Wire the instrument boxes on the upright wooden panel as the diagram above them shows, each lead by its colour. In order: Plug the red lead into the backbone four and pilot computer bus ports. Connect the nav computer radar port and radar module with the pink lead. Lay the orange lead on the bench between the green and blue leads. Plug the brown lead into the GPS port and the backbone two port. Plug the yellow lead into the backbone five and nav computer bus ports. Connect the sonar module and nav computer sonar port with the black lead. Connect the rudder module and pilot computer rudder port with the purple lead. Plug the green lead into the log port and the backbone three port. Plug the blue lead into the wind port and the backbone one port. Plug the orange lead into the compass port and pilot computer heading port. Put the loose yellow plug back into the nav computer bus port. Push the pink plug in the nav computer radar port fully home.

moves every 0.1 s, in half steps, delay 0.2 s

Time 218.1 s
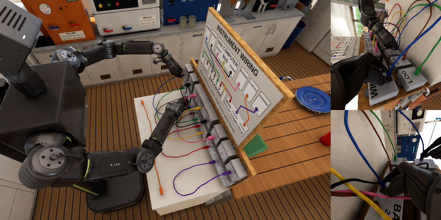C555 R533698391567573513482500598003t511527605i514548606m505537553r492536547l482535543e474657298 L523669431566574515478500598002t513471605i513450607m505462554r492464547l481465543e418635447

Rt502518494i503482493m500500499
R506498499t502519493i501481492 L506498499t500488496i502513496
Rt502521492i499480491 Lt500486495i502515495m500500499
Lt500484494i502517494l500500499
Lt500483493i503519493
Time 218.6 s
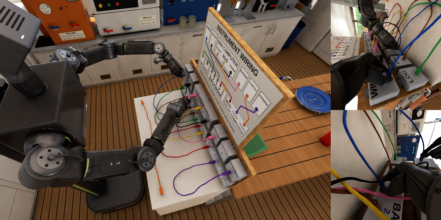C555 R534698391567573513481500598002t511528605i517547606m505537553r492536547l482535543e475656298 L524669431566574515479500598002t514471605i513450607m505462554r492464547l481465543e419635447

Lt501481492i504521492
Lt501480492i504522491
hold
hold
hold
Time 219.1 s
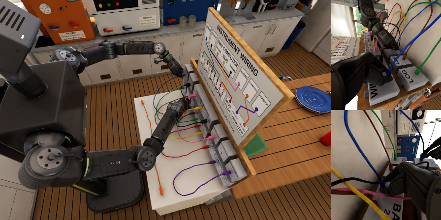C555 R534698391567573513481500598002t511528605i514548606m505537553r492536547l482535543e475656298 L524669431566574515479500598001t514470604i514450607m505462553r492464547l481465543e419635447

hold
hold
hold
hold
R507500497 L506500501
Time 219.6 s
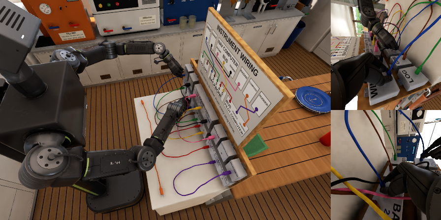C555 R534698391567573513481500598002t510528605i514548606m505537553r492536547l482535543e475656298 L524669431566574515478500598001t514470604i514450607m505462553r492464547l481465543e419635447

R511500498t505525490i504475488e511486505 L510500502t501476489i504527488
R515500497t505526489i504475487e515480506 L514500503t501475489i504528487
R519502498i504474487e517476506 L518500504
R521502499e515478508 L519500505
R523502499e514478510 L521500505500498500500
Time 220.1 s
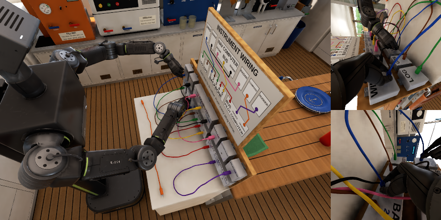C555 R535698391567573513481500598002t511528605i514547606m505537553r492536547l482535543e477654299 L525669432566574514479500598001t514470604i514450607m505462553r492464547l481465543e420635446

R525502500e512478509 L523502506
R525502500e512478511 L525504506
hold
L516502504t500476490i504529486
R509502498 L508502502
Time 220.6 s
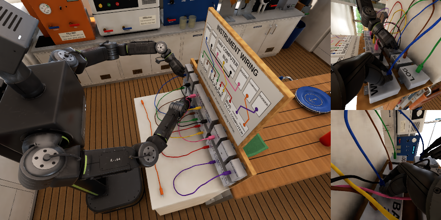C555 R537697392567573514481500598002t513528605i514548606m505537553r492536547l482535543e479650300 L527669432565574514478500598001t515470604i514450607m505462553r492464547l481465543e423635445

R501502496 L502502499
R501502496 L500502498
hold
hold
L504500499
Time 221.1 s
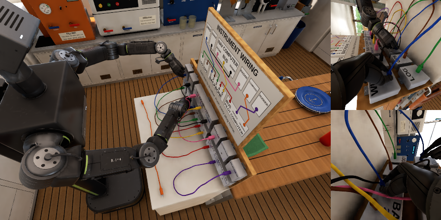C555 R536698392567573513481500598002t512528605i514548606m505537553r492536547l482535543e479651299 L526669432565574515478500598001t515470605i514450607m505462553r492464547l481465543e422635445

hold
Ri504474487 Lt501481493i503522491
Rt502518493i502482492m500500502r500500501l500500501 Lt500493498i501508498
Rt501505498i500497497m500499506r500499503l500499503 Lt500501500i500499500
Rt500495500i497508499m500498507r500498507l501497505 Lt500501500i501499500
R500502498t500493500i495509499m500499507r500499504l501498505 Lt500502500i500499500
Rt500492500i498509499m500500505 Lt500502500i500498500
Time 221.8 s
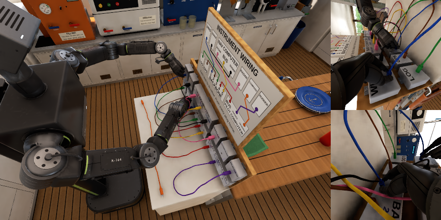C555 R537698391567573513481500598004t513527604i515551605m505536558r492534550l482534546e479651299 L527669432565574515478500598004t515472605i514448607m505462553r492464547l481465543e422635445

Rt500495500i497506499m500501503r500500502 Lt499505500i499494499m500500501r500501501l500500501
Rt500499500l500500502 Lt499508499i499493498m500500502r500501504
Lt498505500i499495499m500501506r500501503l501502504
Rr500500502l500500501 Lt498502500i499499500m500500505r500501505l501502505
Ri499499501 Lm500500505r500501504
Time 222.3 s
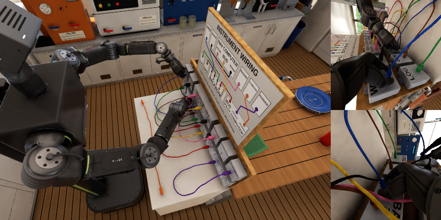C555 R537698392567573513481500598015t513521604i512560604m505536563r492534554l482533550e479651299 L527669432565574515478500598014t514479604i513442606m505463555r492465550l481465544e421635446

Li500501500m500500504r500501504
Ri499498501 Li500501499m500501503r500500502l500500501
Lm500500502r500500502l500500501
R495498497i500498500 L495498497r500500501l500500501
R479492495i500498500 L479492493m500500501
R462482487 L460484486l501500501
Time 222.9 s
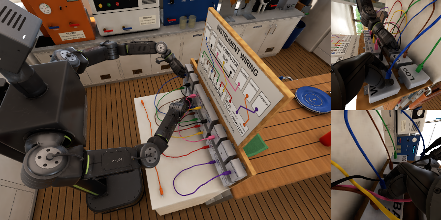C555 R537698392567573513481500598014t513521604i512558606m505536563r492534556l482533550e479651299 L527669432565574515478500598013t513479605i513443605m505463562r492466555l482467549e421635446

R453460466500502500500 L443470482500492500500
R454442444500506500500 L435462480500482500500
R453436421500514500500 L433464478502472500500
R452442406500522500500 L434472476502466500500
R448454399500530500500 L436484475500462500500
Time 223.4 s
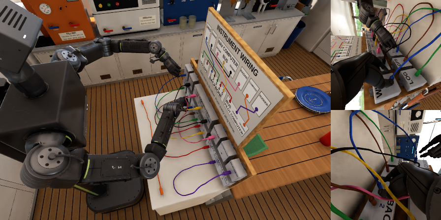C555 R528690384567573511484500599013t513521604i512557606m505536563r492534556l482533550e478656286 L516664430564574521469499595013t513479605i513443605m505464562r492466555l483467550e410630451

R446466397500532500500 L438492475500462500500
R453478411500530500500i500500499 L450498478498468500500
R463486430500522500500 L461502482500476498500
R480494456498514500500t501496501 L478502489500486498500
R491500477498508500500t502493501
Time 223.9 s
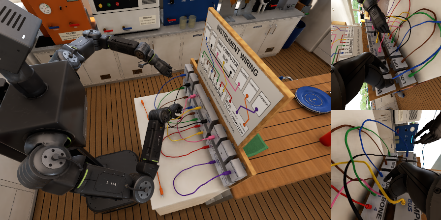C555 R518683365568573498503499600007t511527603i512557605m505537563r492534556l482533550e472663271 L504662426557574537447499585013t513479605i513443605m505464562r492466556l483467550e399624454

R496502489t502491502
Rt503488502
Rt503487503
Rt503487502 L497496497500500500500
Rt503488502
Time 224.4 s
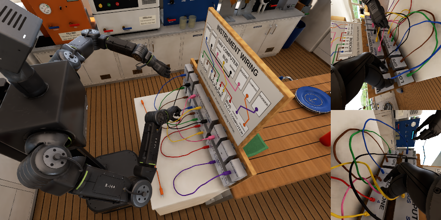C555 R518682362568573495507500600009t512526604i512557605m505537563r492534556l482533550e471663270 L503663425556573538444499583013t513479605i513443605m505464562r492466556l483467550e398623454

R499502496t504488502 L499498498
Rt504487502e500494500 Le504494501
Re496488499 L499500496e504488499
R497502493t504488501e492480498 Le504480499
Re488474497 Le503478497
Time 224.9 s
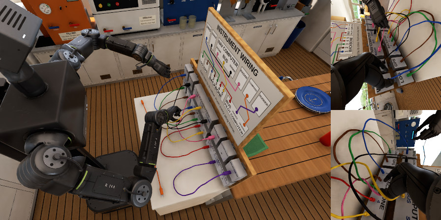C555 R518682363568573495507500600012t512522605i512557605m505537563r492534556l482533550e471663270 L503663426556574538444499583013t513479605i513443605m505464562r492466556l483467550e398622454

Re486470499 Le503476495
Rt504488501e484466498 Le503474495
Rt505488501e484466500 Le505474495
Re485468501 L497498495e505476495
Re487474501 Le505480495
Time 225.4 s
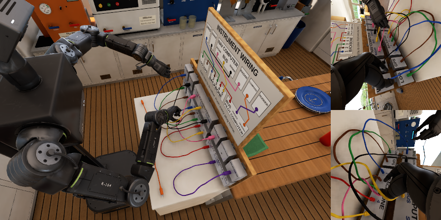C555 R518682362568573495507500600012t512522605i512557605m505537563r492534556l482533550e469658269 L503663426556574538444499583013t513479605i513443605m505464562r492466556l483467550e398618454

R497502495t504488501 L497496497
Re496488501 Le503492497
L499496496
hold
R497502493
